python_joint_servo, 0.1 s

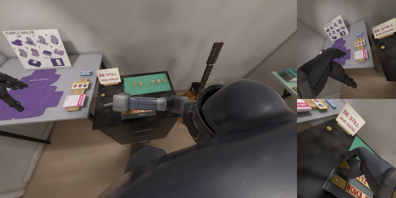R joints 27 39 -83 103 3 -97 75, 457 -60 865, 0 0 -100, 96 -28 0, 16, tips 14 32 124, 25 62 125, 6 63 125, -10 43 56, -22 41 51. L joints 55 84 -54 101 66 -97 35, 512 265 1141, 0 0 -100, -100 0 0, 96, tips 15 12 123, 21 -106 124, 4 -106 125, -13 -107 122, -28 -104 102. Torso joints 595. Base. Head -31 57. Camera 95 -35 1443, 47 -28 -84, -51 -86 0
right.servo_j([0.464, 0.680, -1.444, 1.805, 0.053, -1.699, 1.317])
right.gripper.move(0.016)
right.move_thumb(0.014, 0.032, 0.124)
right.move_index(0.025, 0.062, 0.125)
right.move_middle(0.006, 0.063, 0.125)
right.move_ring(-0.010, 0.043, 0.056)
right.move_little(-0.022, 0.041, 0.051)
left.servo_j([0.964, 1.468, -0.948, 1.771, 1.148, -1.696, 0.610])
left.gripper.move(0.096)
left.move_thumb(0.015, 0.012, 0.123)
left.move_index(0.021, -0.106, 0.124)
left.move_middle(0.004, -0.106, 0.125)
left.move_ring(-0.013, -0.107, 0.122)
left.move_little(-0.028, -0.104, 0.102)
torso.move(0.595)
base.move(0.000, 0.000, 0.000)
head.move(-0.534, 0.996)

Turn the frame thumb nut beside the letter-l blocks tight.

right.servo_j([0.465, 0.682, -1.447, 1.808, 0.056, -1.697, 1.308])
right.gripper.move(0.001)
right.move_thumb(0.018, 0.047, 0.119)
right.move_index(0.023, 0.054, 0.123)
right.move_middle(0.006, 0.054, 0.122)
right.move_ring(-0.010, 0.042, 0.056)
right.move_little(-0.021, 0.041, 0.051)
left.servo_j([0.965, 1.467, -0.947, 1.772, 1.149, -1.696, 0.610])
